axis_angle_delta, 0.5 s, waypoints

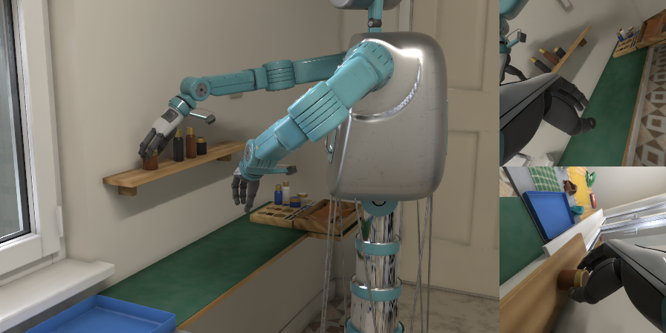R 623 138 353, 50 -8 -86, 16 99 0, 37, tips 15 21 124, 21 72 125, 4 74 125. L 344 199 243, 15 -21 -97, -56 79 -26, 26, tips 15 -27 124, 21 -67 125, 4 -68 125. Base. Camera -33 1699 678, 23 -95 -21, -97 -23 -1

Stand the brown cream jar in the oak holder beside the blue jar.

right position: -1.3 0.3 1.8; rotation: 0.78 0.44 -0.45 1.1; gripper: 2.2; thumb: 0.0 1.0 -0.2; index: 0.0 -0.5 -0.1; middle: 0.0 -0.4 -0.1
left position: 0.0 0.0 0.0; gripper: 2.6; thumb: 0.0 0.0 0.0; index: 0.0 0.0 0.0; middle: 0.0 0.0 0.0
base: 0.0 0.0 0.0
